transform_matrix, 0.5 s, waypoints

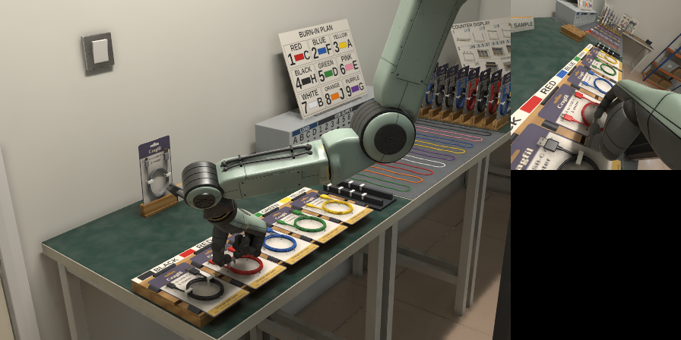R 463 138 32, 16 1 -99, -28 -96 -5, 5, tips 23 38 129, 24 69 131, 8 54 76, -13 52 68. Base. Camera -150 1061 679, 48 -80 -37, -87 -50 -4
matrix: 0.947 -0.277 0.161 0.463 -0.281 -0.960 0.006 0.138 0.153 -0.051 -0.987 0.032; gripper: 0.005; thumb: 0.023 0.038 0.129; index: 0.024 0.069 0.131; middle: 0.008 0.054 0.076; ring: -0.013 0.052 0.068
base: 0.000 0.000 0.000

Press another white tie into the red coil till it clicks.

matrix: 0.948 -0.275 0.160 0.466 -0.281 -0.960 0.015 0.138 0.150 -0.059 -0.987 0.027; gripper: 0.000; thumb: 0.023 0.046 0.125; index: 0.025 0.061 0.127
base: 0.000 0.000 -0.001
